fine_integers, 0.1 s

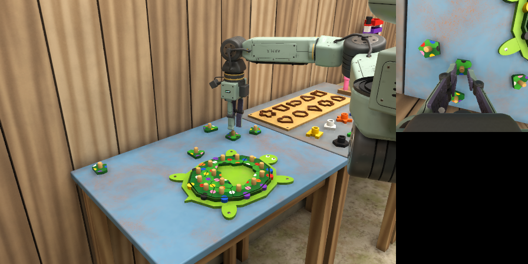R 774 -184 56, 0 0 -100, -33 94 1, 23. Base. Camera 28 551 497, 72 -56 -41, -63 -78 -3
77417,-18370,5564,5272,-30930,-72,2279,0,0,0

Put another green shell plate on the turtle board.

77418,-18370,5364,5329,-30950,-18,2278,-21,-8,0
